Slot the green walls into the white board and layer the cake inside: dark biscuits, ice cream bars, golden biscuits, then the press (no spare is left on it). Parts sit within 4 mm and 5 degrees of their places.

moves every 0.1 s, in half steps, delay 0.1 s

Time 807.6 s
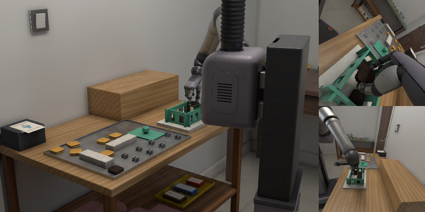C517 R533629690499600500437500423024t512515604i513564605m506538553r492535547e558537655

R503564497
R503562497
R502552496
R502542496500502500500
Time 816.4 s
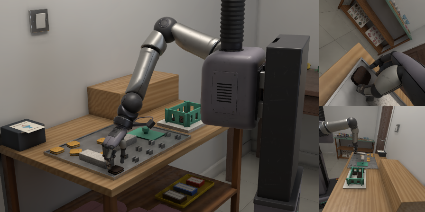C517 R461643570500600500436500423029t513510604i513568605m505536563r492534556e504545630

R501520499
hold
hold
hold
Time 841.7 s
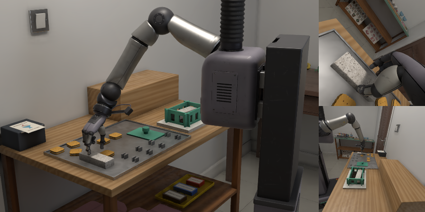C517 R442638588500600500437500422030t512510604i513568605m505537563r492533555e499535614

R504520496
R504528496i500503500
R503526497
R501518499
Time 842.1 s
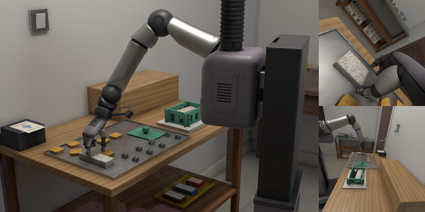C517 R443642588500600500437500422034t512507604i513571605m505537563r492533555e498538615

hold
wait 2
R500500497
hold
Rt500505500i500496500
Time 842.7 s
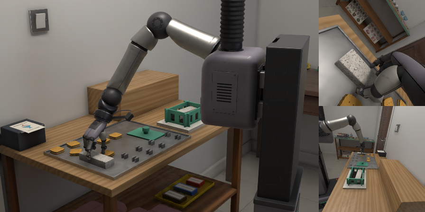C517 R443643588500600500437500422034t512507604i513571605m505537563r492533555e498539616

R501500499t500506500i500495500
Ri500495500
R501500499t500504500i500495500
Rt500504500i500495500
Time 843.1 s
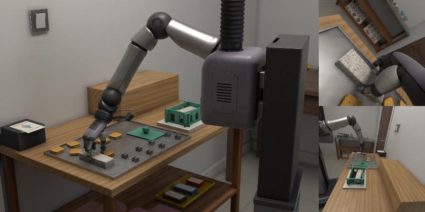C517 R443643588500600500437500422026t513513604i513566605m505537563r492533555e498539616

Ri500499500
Rt500504500i500496500m500500499
Rt501509499i501490499m500500497r500500498
R501496499t501514497i501485497e500496497
R506474506500502500500m500500497r500500497e510476496
R514450514500508500500t501516497i502484497m500500497e524454499
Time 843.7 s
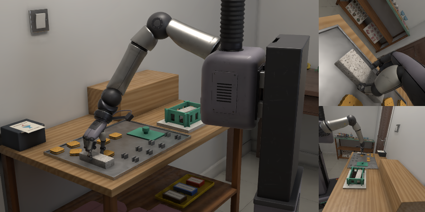C517 R443642588500600500437500422023t513514604i512564605m505537560r492533553e498539616

R536436538503518500500i502485497r500500498e546434517
R557436562504530499500m500500497r500500498
R579450585504540496500r500500498
R590464600503546494500
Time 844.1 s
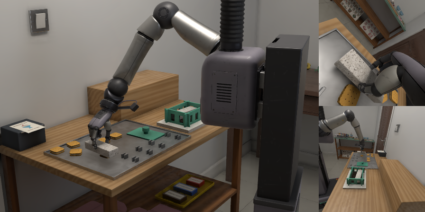C517 R448634595500600502429501429023t513514604i513564605m505537557r492533551e504531618

R597476604504548493500m500500498r500500498
R599482607504550493500
R601484605504550493500
R601486605503550492500m500501498r500501498
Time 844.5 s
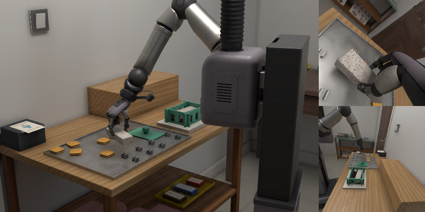C517 R463630612504600503413505450023t513514604i513564605m505537555r492533549e519525632

R600486604503550492500
R598486605502552490500
R598486605502552490500
R598484608502552490500r500501500
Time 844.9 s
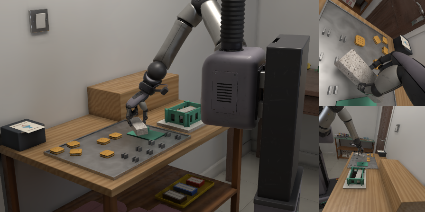C517 R480628631510600502403510479024t513514604i513564605m505538553r492534547e541521642

R599484610502552490500
R598484611502552490500e544462471
R598484611502552490500e522462462
R599484613500552492500e499464459
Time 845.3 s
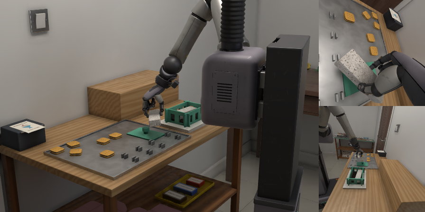C517 R494626646514599499401514503024t513514604i513564605m505538553r492535547e548517640

R598482614500550492500e481468460
R597482612500550492500e470478465
R595484611500550492500e464490477
R594486607499550493500e462500489
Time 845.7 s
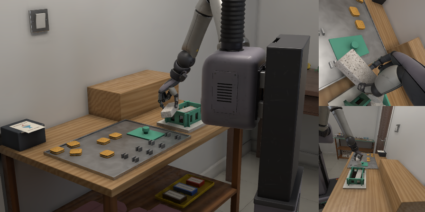C517 R511624666518598493408519533024t513514604i513564605m505538553r492535547e546512633

R593488602499548493500e462510501
R587492597499544493500
R575500584499538493500
R561506566499530496500
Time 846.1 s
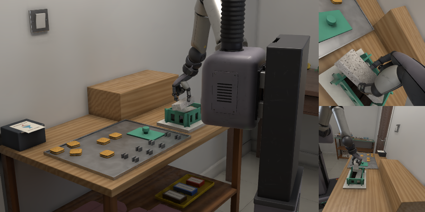C517 R524623682519597488419523554024t513514604i513564605m505538553r492535547e541514634

R540506542499520496500
R521504522
R510500507
hold
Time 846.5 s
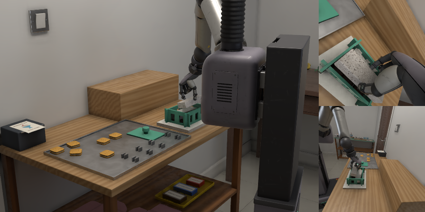C517 R529624687519597485424524561024t513514604i513564605m505538553r492535547e540516637

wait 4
R499498496
hold
hold
hold
R500508500499502501500
R500518500497502500500
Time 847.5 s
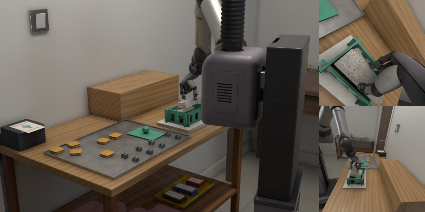C517 R529624687519597485425524561024t513514604i513564605m505538553r492535547e540516637

R500528500
R500532497497502500500
R500528497
R502524496
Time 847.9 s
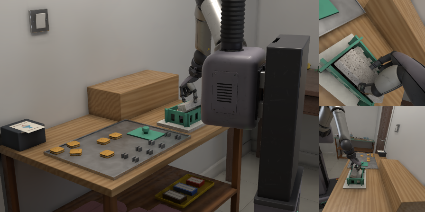C517 R529628687519597484425525561024t513514604i513564605m505538553r492535547e541519639

R502520496
R502518496
hold
R501510499
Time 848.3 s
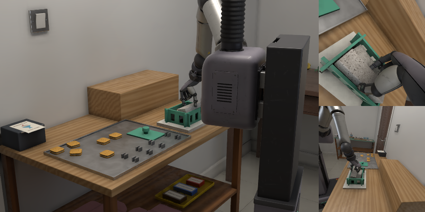C517 R530631687519597483425525562024t513514604i513563605m505538553r492535547e543521642

hold
hold
hold
hold
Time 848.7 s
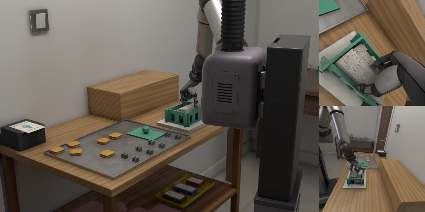C517 R530632687519597484425525562025t513513605i513562605m505538553r492535547e544521642

R500484497e479492487
R497464494
R481454480
R460452458503500500500
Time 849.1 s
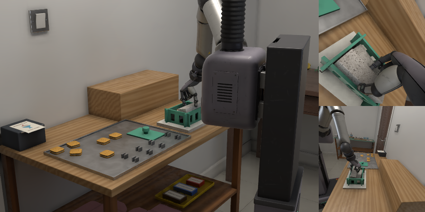C517 R530630687519597483425525561024t512513605i513563605m505538553r492535547e542520641

R435466432
R416482412
R402498397503500503500e518474475
R395510390e575492514
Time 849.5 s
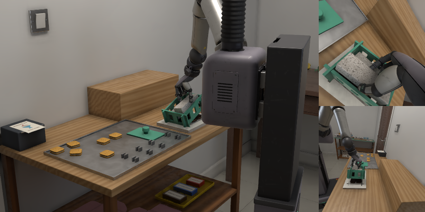C517 R522624680519597485425524562024t511513604i512563605m505538553r492535547e539514633

R392516384501498501500e612522553
R391516383501498501500t506517497i502487497r500501499
R391508389506498503500
R388506389
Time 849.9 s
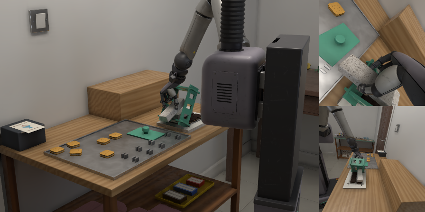C517 R506627662518597486425523562025t512513604i513563605m505538553r492536547e551515638

R388508389507500504500
R391512392t500516497
R395516393504502504500e398534501
R400522396e389534488
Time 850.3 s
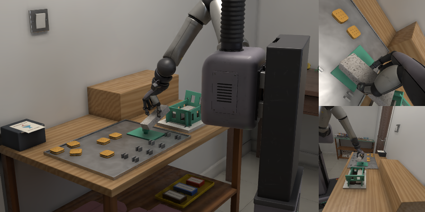C517 R489628645518598489425520563024t514514604i513564605m505538553r492536547e545521643

R406532399503500503500e384538478
R414544408503500503500
R432554426
R454558447
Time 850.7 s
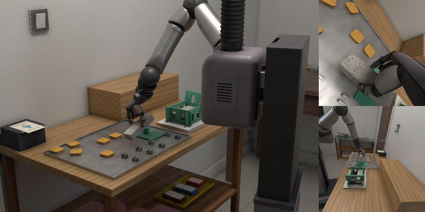C517 R474633630516598491425518564024t513514604i513564605m505538553r492536547e527527640

R475544468
hold
hold
R499502496
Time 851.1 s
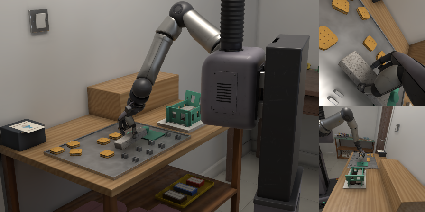C517 R468641624516598491425518564024t513514604i513564605m505538553r492536547e517533637

hold
hold
R502500496498490510500
R503500494495482518500
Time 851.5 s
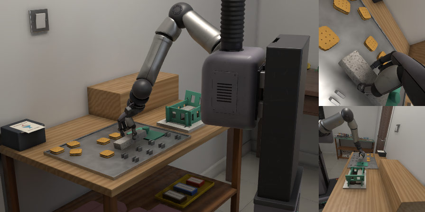C517 R468641623516598491425517564024t513514604i513564605m505538553r492536547e517533637

R504504490494474525500
R506506489492472527500
R504508490494480520500
R504508493495488513500
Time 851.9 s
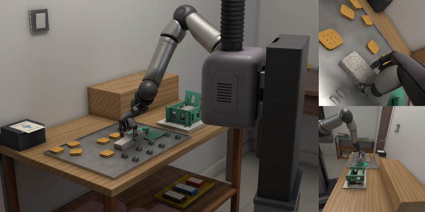C517 R468642623506599490417510554024t513514604i513564605m505538553r492536547e522536643

R502508496
hold
R500504497
hold
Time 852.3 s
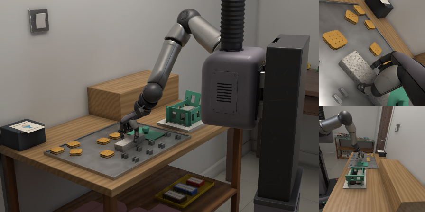C517 R469643622501599488413507550024t513514604i513564605m505538553r492536547e525540647

hold
hold
Rt500512498i501489498
Rt500504500i500496500
R499500499t500499500i500501500
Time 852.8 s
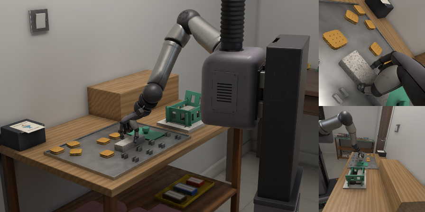C517 R469643622501599488413507550024t513514604i513564605m505538553r492536547e525540647

Rt500498500i500502500
R500500497t500497500i500503500
Rt500496500i500504500
Rt500496500i500505500m500499504r500499504
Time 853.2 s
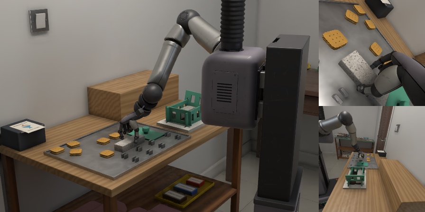C517 R468643622501599488413507550028t513511604i512566605m505538553r492536547e524540647

Rm500500505r500497505
Rm500500505r500498506
Rm500500505r500499505
Rm500499504r500500504
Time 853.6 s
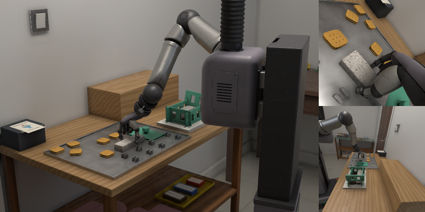C517 R469644622501599488413507550034t513508604i512571605m505537557r492534551e524540647

Rm500499504
hold
hold
R500496500
R501480501
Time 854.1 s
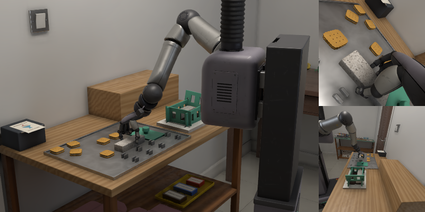C517 R469644622501599488413507550034t513507604i512571605m505536562r492534555e524540647

R505462509500496500500
R522452534503484500500
R538452563503472500500
R552458589504462502500
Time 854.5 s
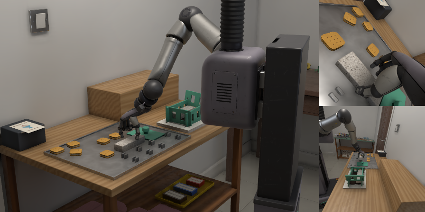C517 R469639624501599488412507548034t513507604i512571605m505536562r492534555e528536647

R559462602504456502500
R563466609504454502500
R565468612506452500500
R571468612506450500500
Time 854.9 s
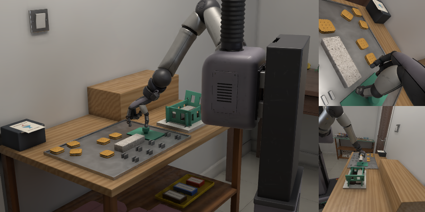C517 R477633639502600490404505528034t513507604i512571605m505536562r492534555e543530649

R575468611506450500500
R581470608503450500500e565492499
R585470604503450500500e559500501
R590470600504450502500e555506503
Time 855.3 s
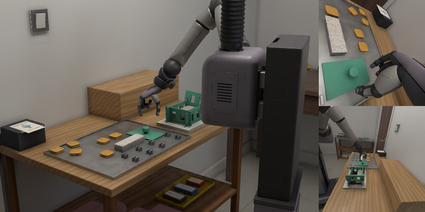C517 R488628657504600494400504501034t513507604i512571605m505536562r492534555e555527649

R593468597504450502500e549512505
R596470594503450503500e532512505
R598470594501450501500e508510506
R600470590501450501500e487510507
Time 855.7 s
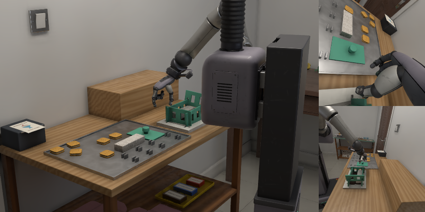C517 R502624673503600497403502474034t513507604i512571605m505536562r492534555e563528650

R601468589503450503500e477514511
R600466587503450503500e485526517
R601466586501450504500e499542525
R604468583501450504500e511558531
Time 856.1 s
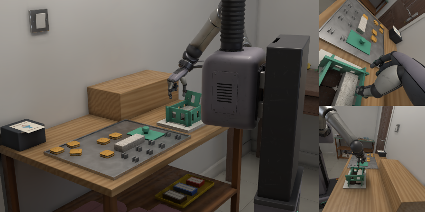C517 R518619688502600499414502450034t513507604i512571605m505536562r492534555e562530651

R604470580501452504500
R592474570501458501500
R574478554501466501500
R549484534500478500500
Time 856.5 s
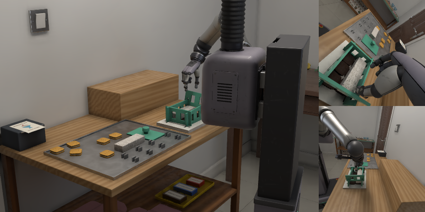C517 R533615701500600500430500429034t513507604i512571605m505536562r492534555e563539656

hold
hold
hold
hold
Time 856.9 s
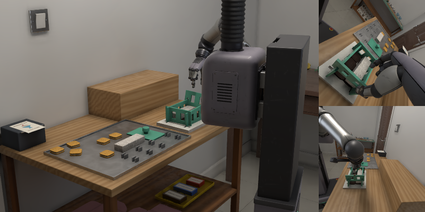C517 R539613706499600500437499423034t513507604i512571605m505536562r492534555e563545658

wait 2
Rt500498500i501503500m500500503r500500501
Rt500493501i502509501m499502518r500498512
Rt500487500i504513500m498519535r498510535
Rt500485498i504512499m499547538r497537545
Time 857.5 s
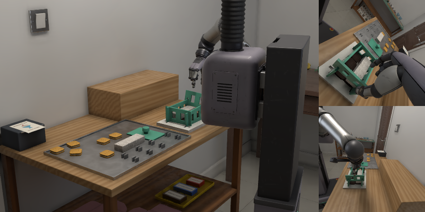C517 R539613706500600500437500422037t513505605i513574606m505536567r492533558e563545658

Rt500489498i503510498m499546525r497552535
Ri502506499m500536509r499544514
Rm500517500r501526501
Rt500499500r501512498
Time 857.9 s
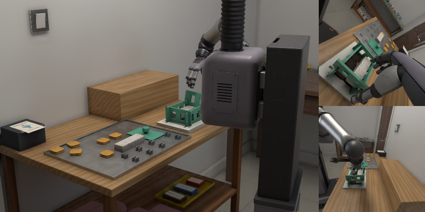C517 R539613706500600500437500422081t513490603i517589604m503585606r489581604e563545658

hold
hold
R500500497t500509501i500496501m500496500r500497500
R500502497500498503500t500511501i500488501m500488500r500488500
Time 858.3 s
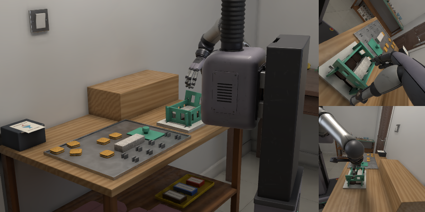C517 R539613706500600500437500422081t513490603i518589604m503589605r490589602e563545658

R502504496t500513501i500487501m500488500
R502504496t500512500i500488500m500488500r500489500
R502504496499498501500t500512500i500489500m500488500r500489500
R500504497499496501500t500512500i500489500m500488500r500488500
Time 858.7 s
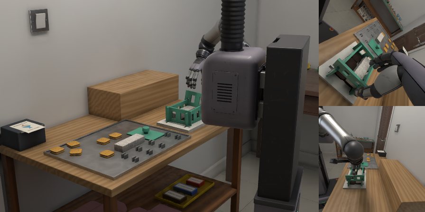C517 R540614706498600499438499422057t513505605i518574605m504575605r490576602e564546658

R500504497497496503500t500513500i500489500m500488500r500488500
R500504497t500511500i500488500m500488500r500488500
R500504497499498501500t500502500i500498500m500499500r500494500
R500502497500496503500t501511497i500492498m500496499r500494500
